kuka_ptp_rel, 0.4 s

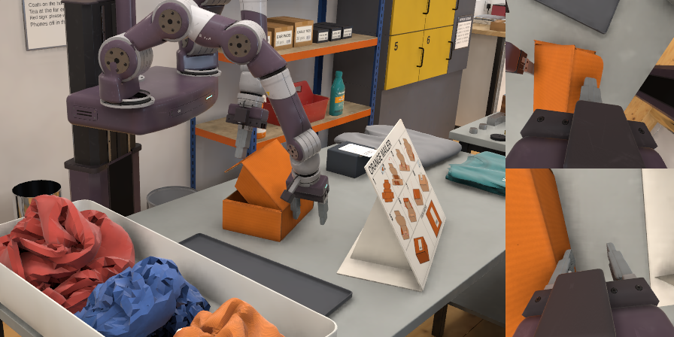R joints -10 53 40 61 44 29 -118, 491 -34 50, 1 34 -94, 100 -3 0, 61. L joints -32 27 20 125 96 17 -155, 298 -38 185, -2 -34 -94, -100 5 1, 0. Torso joints 814. Base. Camera 929 -1506 731, -35 87 -34, 92 39 3

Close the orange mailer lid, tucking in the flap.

R: PTP_REL {A1 0.03, A2 -0.08, A3 -0.01, A4 0.05, A5 -0.03, A6 0.04, A7 0.01}
R: GRIP(61.9)
L: PTP_REL {A1 0.23, A2 1.44, A3 1.95, A4 -2.81, A5 1.47, A6 0.09, A7 -1.78}
